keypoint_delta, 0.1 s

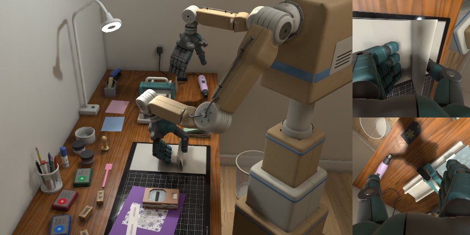R 73 786 1772, 0 100 0, -76 0 -64, 156, tips 0 -96 181, 43 93 184, 14 93 184, -14 93 184, -43 93 184. L -1 968 1291, 42 91 -2, 91 -42 -4, 50, tips 0 36 181, 43 -40 183, 14 -40 183, -14 -40 183, -43 -40 183. Camera 1017, 0 53 85, 100 0 0

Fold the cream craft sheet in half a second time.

R500500500499501500499501500 L492507499508492501520495500t500499499i500506500m500506500r500506500l500494500
